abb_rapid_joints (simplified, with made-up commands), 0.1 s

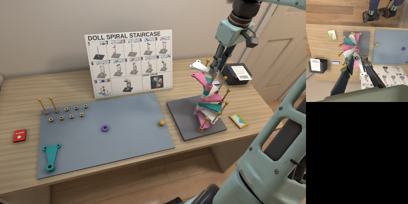R joints 75 35 47 85 -26 72 -30, 419 -363 312, 0 1 -100, -10 100 1, 25. Torso joints 366. Base. Camera 62 152 770, 52 -37 -77, -47 -88 10
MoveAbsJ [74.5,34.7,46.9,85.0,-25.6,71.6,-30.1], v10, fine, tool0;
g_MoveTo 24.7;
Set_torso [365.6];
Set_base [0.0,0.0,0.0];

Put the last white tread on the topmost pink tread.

MoveAbsJ [74.6,36.7,46.8,87.4,-27.7,68.1,-28.6], v200, fine, tool0;
g_MoveTo 19.9;
Set_base [-0.1,-0.1,0.0];
